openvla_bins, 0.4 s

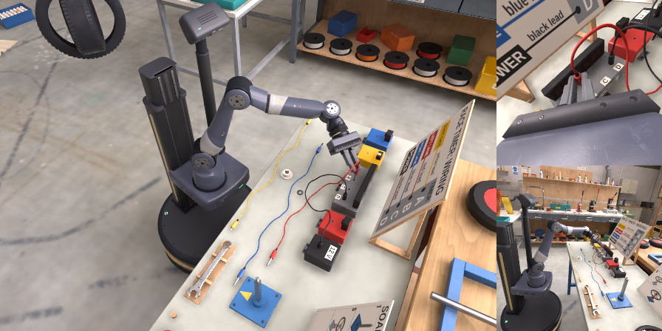R 379 8 1258, 37 91 -18, -91 33 -24, 12. Base. Camera 1059, -4 -67 -74

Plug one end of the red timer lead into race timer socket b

128 134 136 128 128 128 0 128 128 128
